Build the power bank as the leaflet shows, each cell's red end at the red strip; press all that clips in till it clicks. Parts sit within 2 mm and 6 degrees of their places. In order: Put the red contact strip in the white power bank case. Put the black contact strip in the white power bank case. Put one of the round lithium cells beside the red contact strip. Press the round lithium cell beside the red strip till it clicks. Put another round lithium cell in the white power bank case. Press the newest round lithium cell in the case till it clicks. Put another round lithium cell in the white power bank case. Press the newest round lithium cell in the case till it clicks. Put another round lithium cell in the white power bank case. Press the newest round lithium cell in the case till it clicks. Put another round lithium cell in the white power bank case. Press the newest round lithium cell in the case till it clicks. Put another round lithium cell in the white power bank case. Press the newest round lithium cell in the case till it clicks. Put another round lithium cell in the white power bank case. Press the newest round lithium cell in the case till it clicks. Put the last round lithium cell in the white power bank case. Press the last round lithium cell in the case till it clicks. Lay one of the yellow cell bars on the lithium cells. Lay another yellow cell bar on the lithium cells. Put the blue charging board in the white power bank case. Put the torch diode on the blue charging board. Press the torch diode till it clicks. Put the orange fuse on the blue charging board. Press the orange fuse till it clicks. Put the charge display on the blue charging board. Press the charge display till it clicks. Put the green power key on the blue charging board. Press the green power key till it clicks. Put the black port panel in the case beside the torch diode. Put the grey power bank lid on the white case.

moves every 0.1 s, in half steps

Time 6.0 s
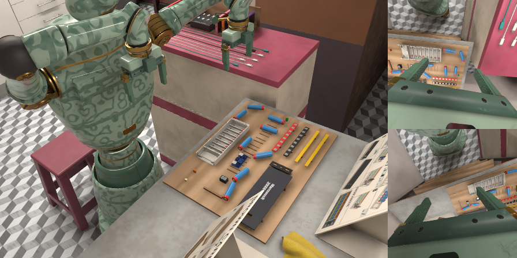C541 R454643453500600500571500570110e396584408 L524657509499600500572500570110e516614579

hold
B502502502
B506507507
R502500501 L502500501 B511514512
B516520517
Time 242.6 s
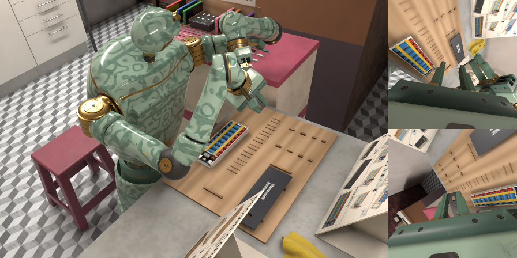C541 R536661448548581533433558454020e471670405 L528659468512573433512432428032e559652554

R478496524513412485500 L491472468477564499500
R477496520514416488500e501514504 L490476474479558502500
R476496517513424492500e499494496 L490480478482548503500
R482502511510446495500e498490493 L492486485489530503500
R490510505505472497500 L494492494495516503500
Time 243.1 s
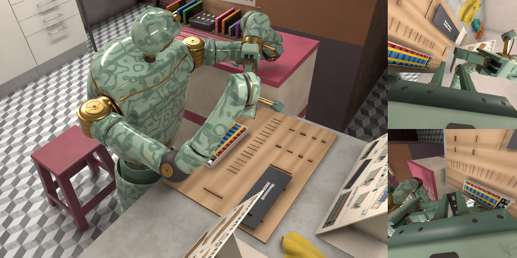C541 R531661452521572567478570432020e471674406 L527654462480562424484422440032e560668551

R492506504503488499500
L497498501
hold
hold
L497504495503500499489
L495510488506500495500
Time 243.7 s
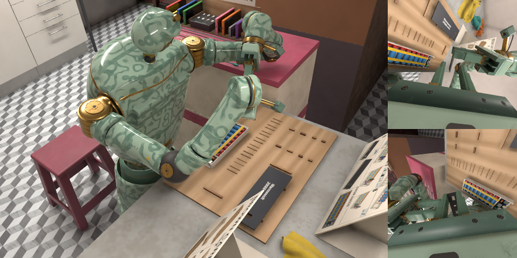C541 R531662452519571568480571432020e471675406 L526654462479563425483422440021e560669550

L490518478513498494500
L488524471519498493500
L491518476516500495500
L494510487510500495500
L497504497
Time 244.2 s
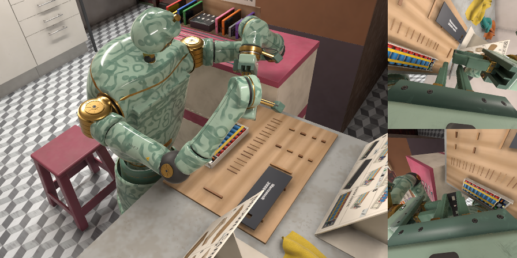C541 R531662452519571568480570432020e471675406 L524659456483573434479431430021e560663541

L498500499
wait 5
L497498501
hold
hold
hold
L498498499500500500478
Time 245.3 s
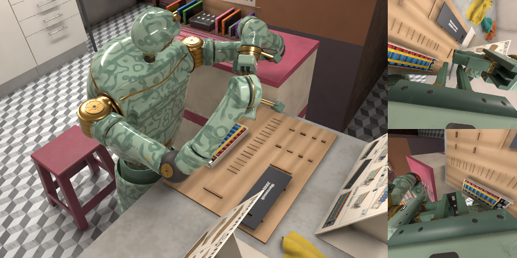C541 R531662452519571568480570432020e471675406 L524659455483573434479432430021e560663541

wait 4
L499498502500500500500
hold
hold
R500500500500500500514
hold
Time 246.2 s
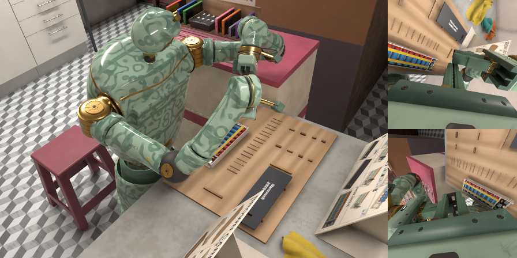C541 R531662452520571568480571432027e471675406 L524659455483573434480432430001e560663541

hold
R497498501
R497494497
R495486490
R492476479 L496502499500496500500
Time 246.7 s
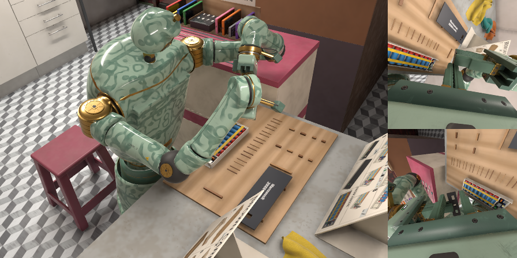C541 R530661451520571568480571432034e471673406 L524659455483573434480432430001e560663541

R489466469 L494506498503488499500
R470482455491510503500 L489514494509470499500
R441516435474530510500e432478424 L482526490517446499500
R421542424465542516500e408480412 L475534488521428500500
R414550426467544519500e407480424 L471538491524418503500
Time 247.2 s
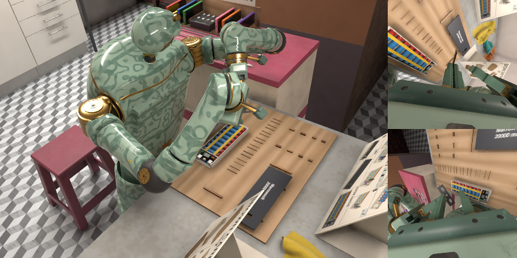C541 R519661436526582551462557427034e457667390 L521665453508580440509440421001e559650536

R416554433467544523500e411476438 L470538495523416507500
R418556434469544526500 L470538495522414509500
R416552433470544528500 L466538495519414512500
R412550434473544531500e410444467 L462538494515414518500
R414548439475542532500e417448476 L460538494512414521500
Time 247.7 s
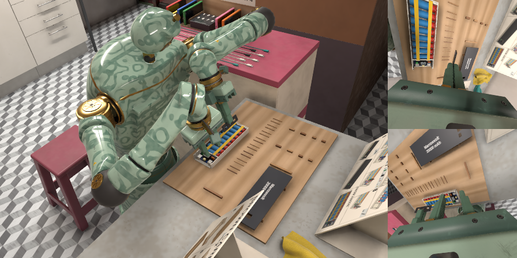C541 R496676418518597514423523440034e432657377 L512676451533591477574459446001e542622516

R420546443480540531500e425452485 L458538493510416522500
R435536454485532527500e446462493 L457538490505416525500
R460518475493518517500 L456536488500416525500
R482508490495508509500 L454536487497416524500
L454536485493416523500
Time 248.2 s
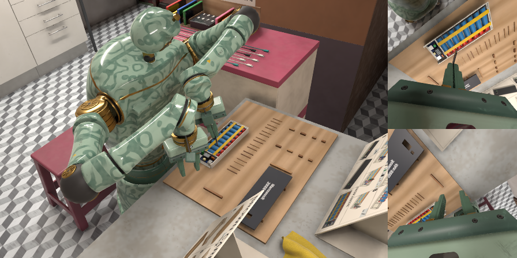C541 R481684408501600500409501459034e420650375 L499687448519598504596481518001e528616503

R498500499 L455538484489418522500
R498498499500500500500 L455540482485422520500
L463542484486436517500
R499498502 L478544491491458510500
L489536496494478505500
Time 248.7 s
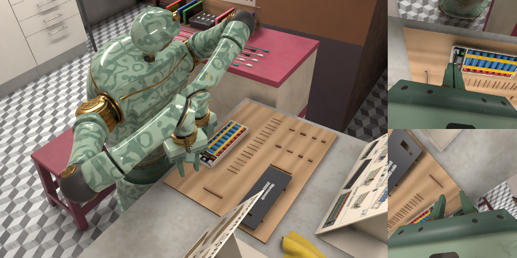C541 R481684407500600500409500459034e420650375 L489699443501600501566498575001e525617499

L494522500
L497510501
hold
hold
hold
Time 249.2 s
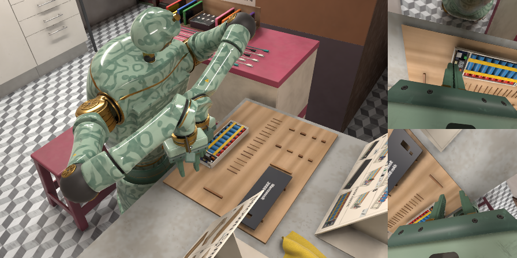C541 R481684407500600500409500459034e420650375 L489702443500600500564500577001e525619498

L499500502496500499500
L499502502493500496500
L499504502494500494500
L499506502
L499506502
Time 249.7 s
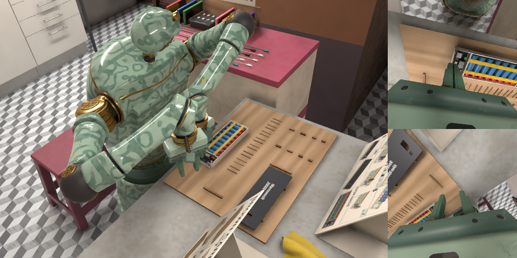C541 R481684407500600500409500459034e420650375 L489703444503600496564501577001e524617499

L499504502
L497504501
L497504501
L499506502501500503500
L500508500505500506500
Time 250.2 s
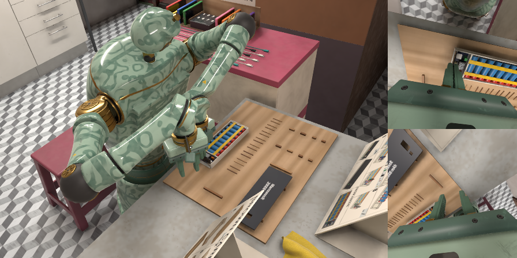C541 R481684407500600500409500459034e420650375 L489705444502600497564501577001e525618498

L501510498506500506500
L500510500
L500510500499500502500
L500510500
L500510500
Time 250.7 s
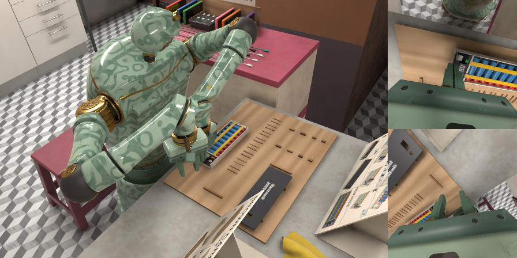C541 R481684407500600500409500459034e420650375 L489708443499600499564501577001e527622497

L499508502
L499506502
hold
hold
L500502500500500500510
L500502500500500500506
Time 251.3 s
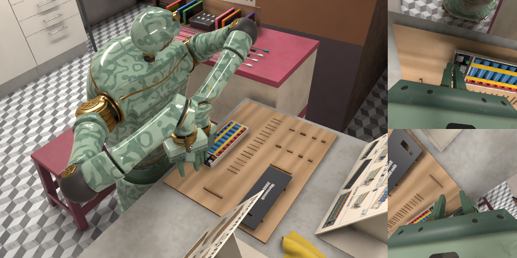C541 R481684407500600500409500459034e420650375 L489709443499600499564501577011e527622497

L499500502
L497488501
L497476501
L499470502
L500472500
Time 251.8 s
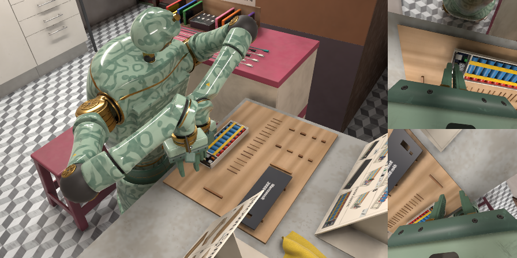C541 R481684407500600500409500459034e420650375 L489705444499600499564501577005e526620498

L500482500
hold
hold
hold
R511492499500508500540 L505478510
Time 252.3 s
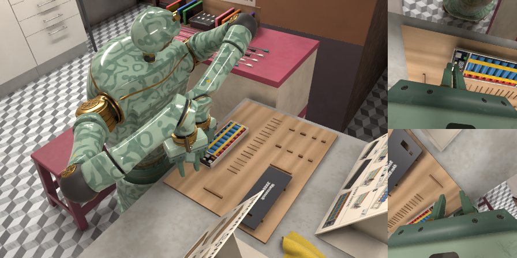C541 R481684407500600500408500460034e420650375 L489702444499600499564501577005e526619499

R530484499499518502540 L513458525
R564486497499538502540 L532454552
R595494492499558502520 L547458578e543480581
R616498491499568504500 L557466592503500499500e560498595
R623500491499572504500 L561474597e556506600
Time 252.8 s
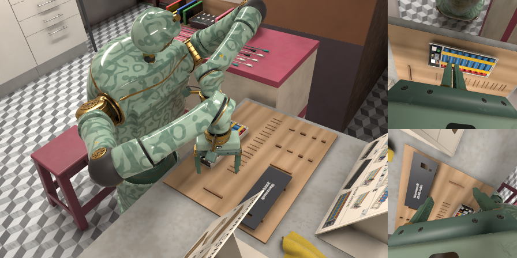C541 R505682405496600501400496507094e437644381 L501691462499600499564501577005e536614517

R624506491499574502500 L561478597e547504609
R620518492500572500500 L559480599
R605546494500562500500 L559480599e531518619
R584572493500550500500 L561480599e529536620
R550582495501530498500 L558480594e517538617
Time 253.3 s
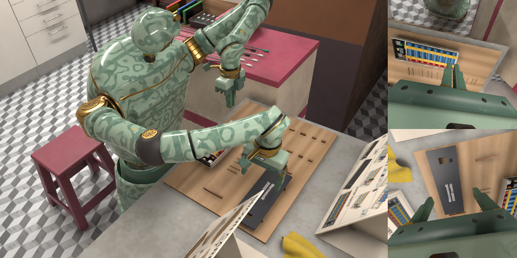C541 R532694403493600504420492560094e462646397 L517686489499600499564502577005e547620551

R520578498499512497500 L550482585e506538605
R504558499 L534486559e503534568
R502536501 L519494533e504524535
R500516500 L508498513e503512509
hold
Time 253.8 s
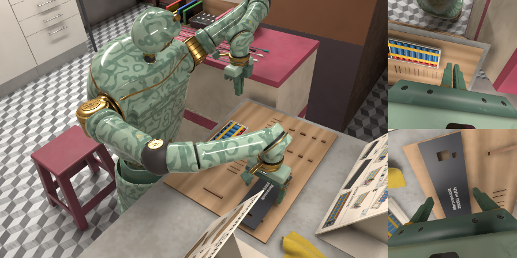C541 R533706403494600504422493562094e464654397 L524684500499600499564501577005e549628568

L499498502
hold
R498500499501500498500
R497510501496500492500
R494520505493500489500
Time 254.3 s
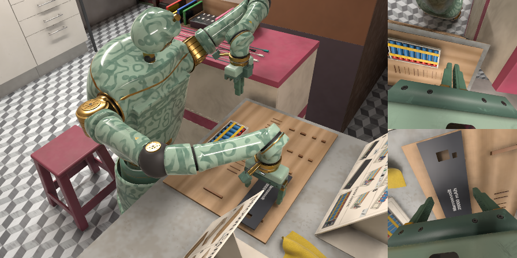C541 R533708403498600502422498562094e462655395 L524684500500600500564500577005e549627568

R497522503494500492500
R499520502
R499514502
hold
hold
hold
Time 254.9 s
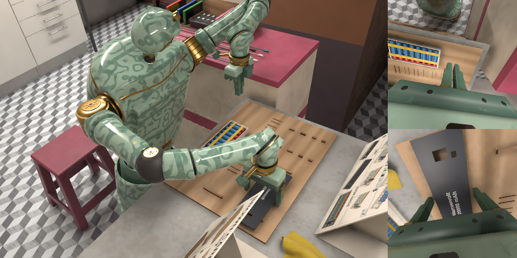C541 R533711403501600500422501562094e460657393 L524684500500600500564500577005e549627568

R498498499500500500476
hold
hold
hold
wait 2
R499482502
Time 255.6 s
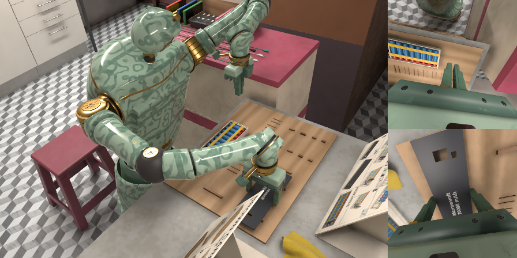C541 R533711403500600500422500562080e460657393 L524684500500600500564500577005e549627568

R496468507
R483462528
R469466551
R457478576501500503500
R444494596503502503500
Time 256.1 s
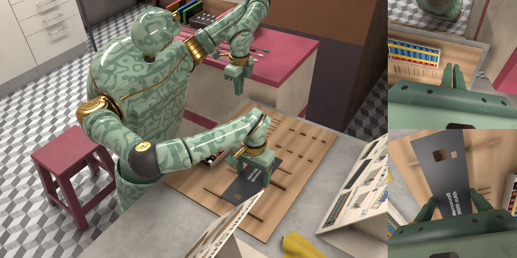C541 R526703417501600500422501562080e457651392 L524684500500600500564500577005e549627568

R439502605
R437500606501502503500 L497500501501500498500
R440500603
R448502590 L500498500
R463508564
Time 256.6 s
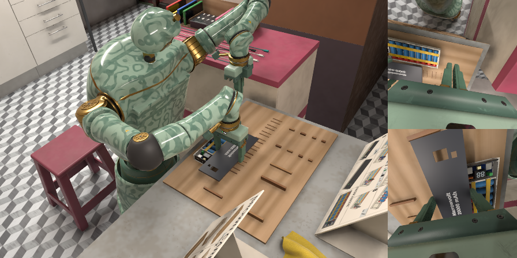C541 R511703443501600500423501563080e457645393 L524684500500600500564500577005e549627567

R478514535502502501500
R491510516
hold
hold
hold
R498500506
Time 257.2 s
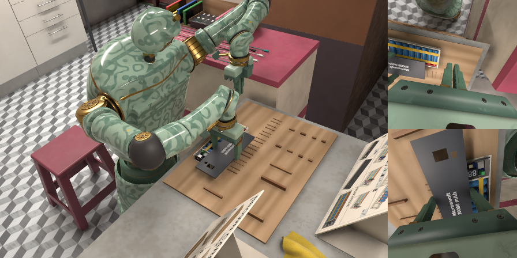C541 R509705446501600501423500564080e458645394 L524684500500600500564500577005e549627567

R497500516499500502500
R493502536501500504500
R491502556501500504500
R490504564501500504500
R491504562
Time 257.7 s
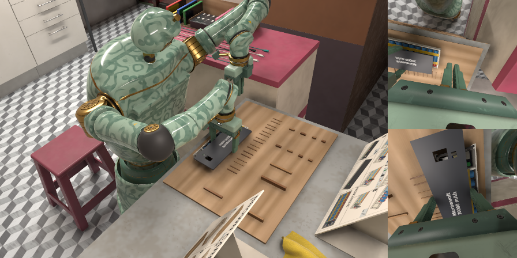C541 R508706457497600501423497564080e464643400 L524684500500600500564500577005e549627567

R493502542501500503500
R495500522
R497504510
R497508501
R496506499
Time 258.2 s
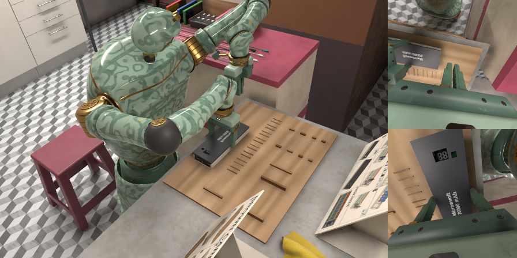C541 R507707464496600502423496564080e467644404 L524684500500600500564500577005e549627567

R496502501
R496502501499500497500
R498504499497500495500
R498504499497500495500
R498504499497500495500
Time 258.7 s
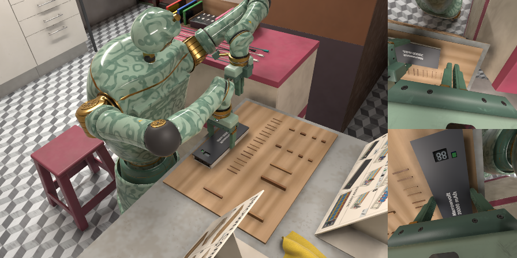C541 R507709464500600501423499564080e467644403 L524684500500600500564500577005e549627567

R500508500
R500514500
R498520499
R498526499
hold
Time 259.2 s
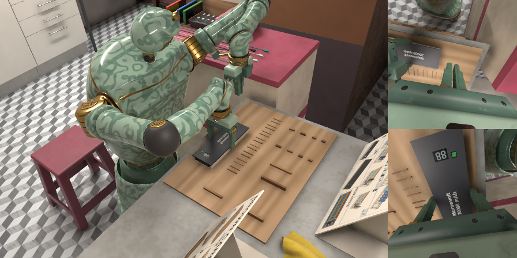C541 R507709464502600500423501564080e467644403 L524683500500600500564500577005e549627567

hold
R499512497
R499502497
R498500499
hold
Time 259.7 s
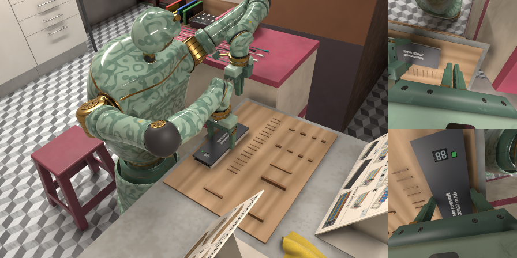C541 R507710464502600500423501564080e467644403 L524684500500600500564500577005e549627567

hold
hold
R498500499499500502513
hold
hold
hold
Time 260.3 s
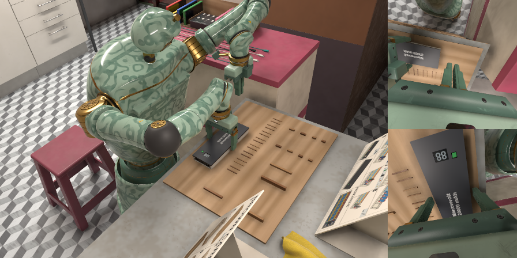C541 R507710463501600500423501564093e467644403 L524684500500600500564500577005e549627567

R499488502
R497472503
R491440508
R481400515
R472384521
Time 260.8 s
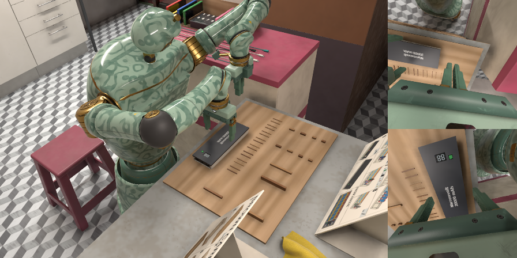C541 R505696465501600500423501564093e464634405 L524684500500600500564500577005e549627567

R467394525
R472420523
R482450515
R491476508
R495490503
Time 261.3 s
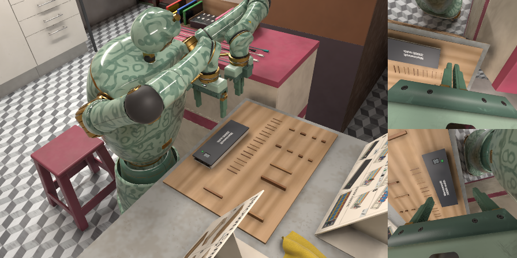C541 R499677470501600500423501564093e458621409 L524684500500600500564500577005e549627567

hold
hold
hold
hold
hold
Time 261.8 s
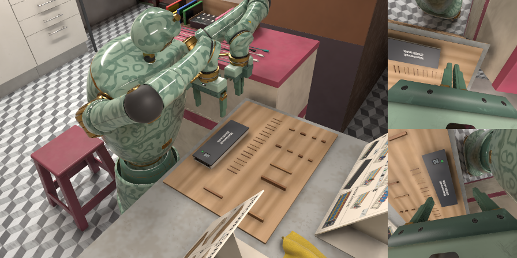C541 R499677470501600500423501564093e458620409 L524684500500600500564500577005e549627567

hold
hold
hold
hold
hold
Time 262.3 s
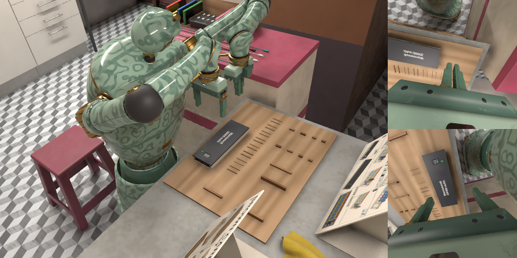C541 R499677470501600500423501564093e458621409 L524684500500600500564500577005e549627567

done
